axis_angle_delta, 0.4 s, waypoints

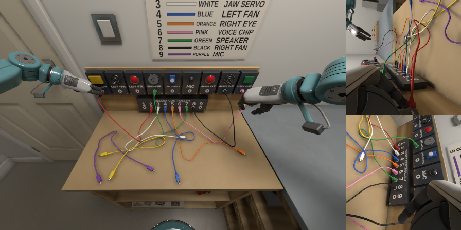R 491 -272 196, 34 -24 -91, 57 82 0, 11, tips 16 28 124, 15 66 125, 6 43 74. L 642 340 166, 63 -20 -75, 30 95 0, 0, tips 22 -40 123, 16 -59 126, 5 -36 72. Base. Head 0 46. Camera 177 0 494, 70 0 -72, 0 -100 0

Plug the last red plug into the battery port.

right position: 0.0 0.0 0.0; gripper: 1.1; thumb: 0.0 0.0 0.0; index: 0.0 0.0 0.0; middle: 0.0 0.0 0.0
left position: 0.6 0.4 0.0; rotation: -0.02 -0.09 1.00 3.8; thumb: -0.3 -2.4 -1.1; index: 0.5 2.9 -1.4; middle: 0.0 0.0 0.0
base: 0.0 0.0 0.0
head: 0.1 0.0
